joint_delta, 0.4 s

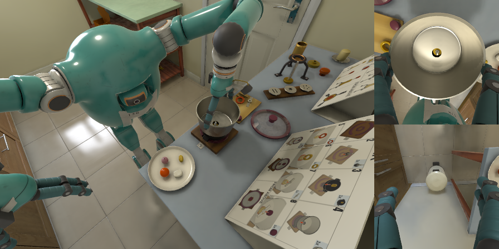R joints 11 128 28 100 -54 91 118, 426 -368 1053, 0 0 -100, 0 100 0, 126, tips 0 -75 146, 12 74 147, -12 74 147. L joints 130 67 -80 108 -68 91 -7, 462 133 1000, 1 -1 -100, 23 -97 1, 126, tips 0 81 142, 12 -78 144, -12 -78 144. Torso joints 389. Base. Camera 683 -198 1422, -47 40 -79, 69 72 -5

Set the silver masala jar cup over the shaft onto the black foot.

L499499500507493494507500t500483506i500515505m500511504 B500500500
